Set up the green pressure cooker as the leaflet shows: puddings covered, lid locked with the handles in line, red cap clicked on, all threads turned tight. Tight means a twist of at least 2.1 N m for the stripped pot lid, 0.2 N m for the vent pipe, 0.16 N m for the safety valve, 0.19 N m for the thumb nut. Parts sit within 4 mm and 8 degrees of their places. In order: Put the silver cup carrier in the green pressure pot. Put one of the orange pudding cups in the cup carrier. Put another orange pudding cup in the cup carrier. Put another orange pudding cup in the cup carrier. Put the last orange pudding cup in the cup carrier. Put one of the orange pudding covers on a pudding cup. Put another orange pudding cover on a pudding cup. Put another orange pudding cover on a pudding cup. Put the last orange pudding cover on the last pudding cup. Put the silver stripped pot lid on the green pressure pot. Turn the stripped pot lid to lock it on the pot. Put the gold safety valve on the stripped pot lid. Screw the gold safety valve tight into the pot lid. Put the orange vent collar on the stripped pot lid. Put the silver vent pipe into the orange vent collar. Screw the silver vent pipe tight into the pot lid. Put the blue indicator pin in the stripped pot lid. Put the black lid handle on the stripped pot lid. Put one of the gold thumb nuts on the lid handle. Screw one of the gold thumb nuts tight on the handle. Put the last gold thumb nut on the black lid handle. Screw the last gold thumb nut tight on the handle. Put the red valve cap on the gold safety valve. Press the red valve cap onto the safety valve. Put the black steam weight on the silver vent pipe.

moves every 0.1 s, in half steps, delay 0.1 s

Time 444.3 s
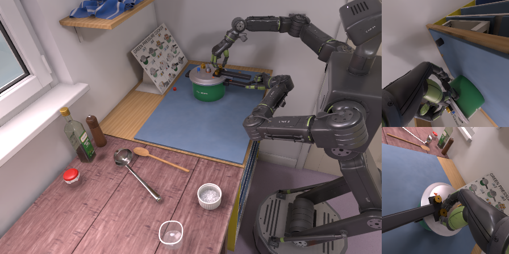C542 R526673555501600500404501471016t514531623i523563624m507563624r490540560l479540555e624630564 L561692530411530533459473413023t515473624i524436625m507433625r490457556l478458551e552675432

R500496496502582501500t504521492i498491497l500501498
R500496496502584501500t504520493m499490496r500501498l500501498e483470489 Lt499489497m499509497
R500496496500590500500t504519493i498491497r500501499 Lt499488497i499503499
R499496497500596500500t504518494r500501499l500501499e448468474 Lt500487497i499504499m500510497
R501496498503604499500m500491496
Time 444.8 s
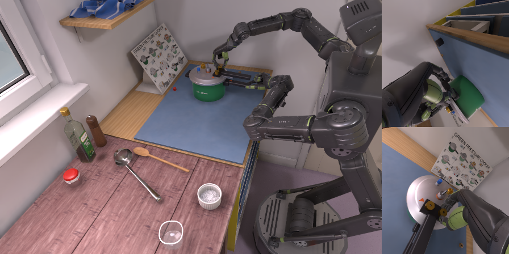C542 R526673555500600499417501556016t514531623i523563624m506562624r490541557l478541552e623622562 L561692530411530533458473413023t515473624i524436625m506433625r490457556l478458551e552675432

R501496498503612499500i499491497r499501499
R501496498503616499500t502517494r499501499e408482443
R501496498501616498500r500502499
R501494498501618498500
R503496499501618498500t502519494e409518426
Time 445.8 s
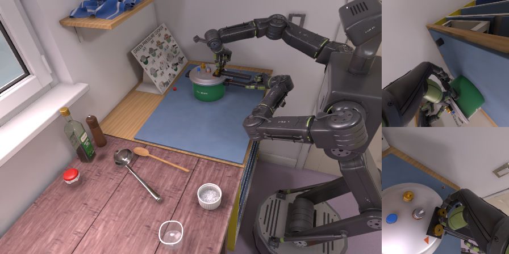C542 R526673555500600499554501584016t515531624i524562624m506561624r490543556l478542551e589620539 L561692531411530533458473413023t515473624i524436625m506433625r490457556l478458551e553675433

R504496497t502520494m500492497
R504496497503498499500t501510498i499496499m500496499
R503494499500496500500t500499500i500501500m500501500
R503496499500494500500t500498500i500502500m500502500
R504496497500486500500t500496500i500504500m500504500e509488504
R502490496500448500500t500498499i500504500m500504500
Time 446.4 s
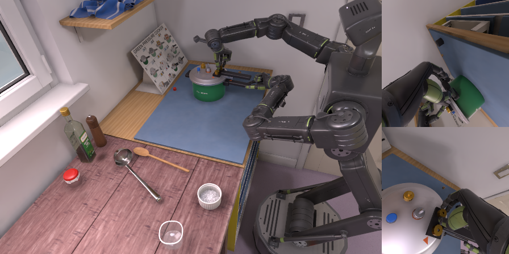C542 R526673555500600499553501585019t515528624i523563625m506562625r490543556l478542551e590620540 L561692530411530533458473413023t515473624i524436625m506433625r490457556l478458551e552675433

R501486498500408500500i500501500
R502490496500390500500t500499500i500501500m500503500r500498504l501498502 Lt499488497
R502494496500386500500t500499501i500501501m500503501l501498503e586496560
R500496496500386500500t500499501i500502501r500498507l500498505
R500496496499386502500i500502501l500499504e584518551
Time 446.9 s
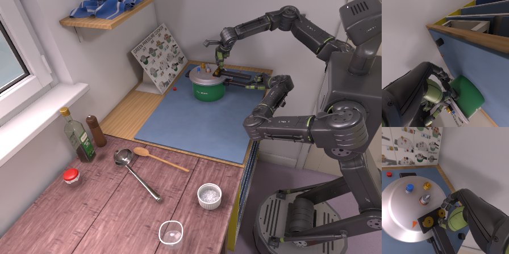C542 R526672555501600500474501597027t515525624i524567625m506567625r490542559l479540553e607615552 L561692531411530533458473413023t515473624i524436625m506433625r490457556l478458551e552675433

R500496496499394502500t500499500m501501500
R502498496499402502500i500501500r500500502l501500502
R502498496499408502500r500500502
R501498498500414500500l500500502e522524513
R499496497500416500500r500500502l500500502
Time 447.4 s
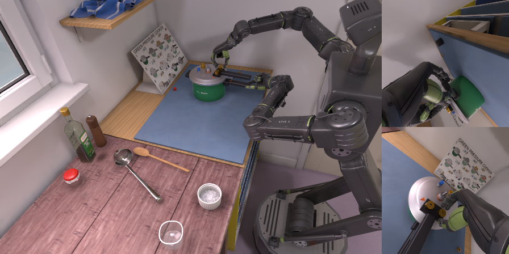C542 R526672555500600500405500532030t515524624i524569626m507569625r490541564l479539558e625622562 L561692531411530533458473413023t515473624i524436625m506433625r490457556l478458551e552675432

R499496497499418502500
R501498498499418502500e475552501
R502498496500416500500e459560493
R504500497500410500500
R502498496502404501500
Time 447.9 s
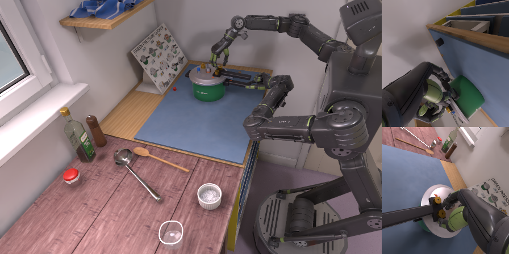C542 R526671555500600500407500464030t515524624i524569625m507569625r490541566l479539560e621632563 L561692530411530533458473413023t515473624i524436625m506433625r490457556l478458551e552674432

R501498494502412501500
R503502495500430500500
R504504497502442501500
R504504497502444501500
R502500496502458501500
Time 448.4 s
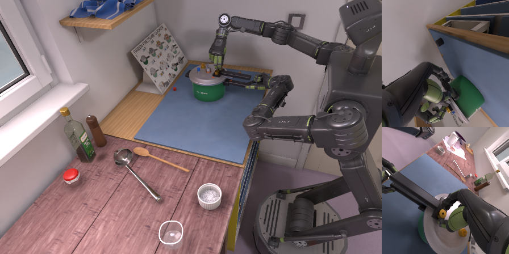C542 R526672555500600499458499409030t515524624i524569625m507569625r490541566l479539560e601635553 L561692530411530534458473413023t515473624i524436625m506433625r490457556l478458551e552674432

R503498495
Rm500502501
R506498496501500498500
hold
Rm500502501
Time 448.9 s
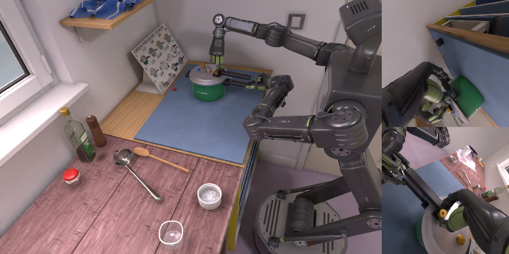C542 R526673555499600500481500402029t515524624i524569625m506568625r490541566l479539560e592633546 L561692530411530533458473413023t515473624i524436625m506433625r490457556l478458551e552674432

Rt500501500i500499500m500500501
Rt500505500i500495500m500496500
R504500496500504500500m500495500
Rt500505500i500495500m500494500
R506498496500506500500t501500500i500499500m500499500
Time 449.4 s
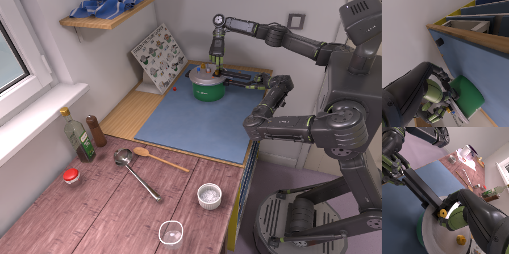C542 R526673555500600500480500402022t515528624i524565626m506564625r490541566l479539560e593633546 L561692530411530533458473413023t515473624i524436625m506433625r490457556l478458551e552674432

R504498497502522501500t501508498i500496499m500497498r500500499l500500499
R504498497502546501500t502517494i499493497m499493496r500500497l501500497e561506552
R504496496500560500500t502522493i499490497m499490496
R504494496499568502500t503521493i498490497m499490496r500500497
R502494496499580502500t504522492i498489496m500489495r500500497l501500497e577498542
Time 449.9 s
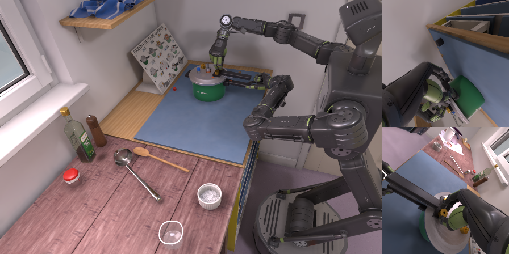C542 R526674555500600500446500416016t514531623i524562625m506563625r490541563l479539557e605635556 L561692531411530533458473413023t515473624i524437625m506434625r490457556l478458551e552674432

R500494496500592500500t504521493i498489497m500489496e577482534
R502494496500592500500t503520494r499500497
R502494496501586503500t503519494i498490497m500490496r499500497l500500498
R502496496502584501500t503516495i498491497m500491497l500500498
R501496498500584500500t503513496i499493497m500493497r500501497l500501498e515474501
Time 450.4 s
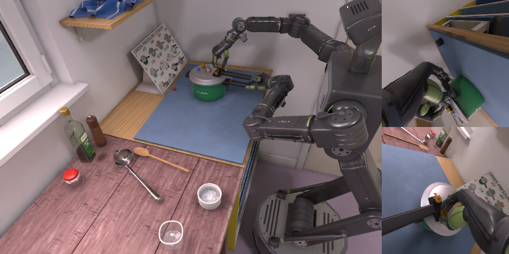C542 R526673555500600500402500481015t514532624i524562625m506563625r490540559l479539554e624631564 L561692530411530533458473413023t515473624i524437625m506433625r490457556l478458551e552674432

R501496498500584500500t503510497i499494498m500494498
R501496498500584500500t502509497l500501499e483466489
R501496498500590500500r500501499l500501499
R503496499503598499500t502510497i498493498m500493497
R503496499503606499500t501512497i498492498r500501499l500501499e428476465 Lt498488497i500503499
